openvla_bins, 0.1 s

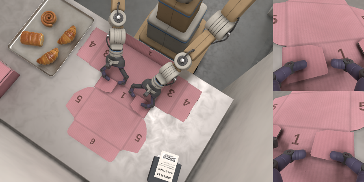R -107 -40 1385, -10 83 55, -91 -30 29, 44, tips 0 -31 130, 0 29 130. L 1 47 1365, -58 53 62, -71 -71 -5, 44, tips 0 31 130, 0 -29 130. Base. Camera 1360, -1 -22 -98

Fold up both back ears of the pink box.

127 124 120 132 123 133 92 128 128 128 128 129 128 131 125 119 124 133 123 90 128 128 128 128 128 128 128 128 128
